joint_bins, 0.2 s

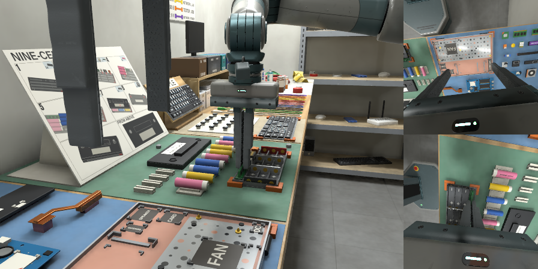R joints 99 3 -104 103 -84 75 10, 487 99 34, 0 0 -100, 100 -4 0, 3. L joints -26 123 24 100 118 -80 22, 529 496 215, 0 0 -100, 0 100 0, 128. Torso joints 602. Base. Camera 376 781 277, 27 -93 -26, -96 -28 -1

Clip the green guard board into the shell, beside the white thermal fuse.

127 128 127 128 126 127 129 1 128 128 128 128 128 128 128 255 128 128 128 128
